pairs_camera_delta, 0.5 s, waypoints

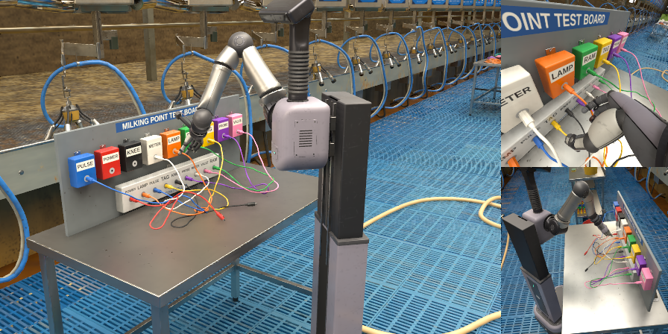R -253 -56 1893, -61 74 28, 34 -8 94, 29, tips 12 11 104, 13 68 105, 5 36 62, -8 34 55. Base. Camera 1530, 0 -95 -30

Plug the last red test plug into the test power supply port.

position x=+77 y=+99 z=-51 rotation rx=+0.7 ry=+29.2 rz=+6.3 grip=-1 thumb thumb_x=+0 thumb_y=+0 thumb_z=+0 index index_x=+0 index_y=+0 index_z=+0 middle middle_x=+0 middle_y=+0 middle_z=-1 ring ring_x=+0 ring_y=+0 ring_z=+0 | base forward=+0 left=+0 turn_left=+0.0
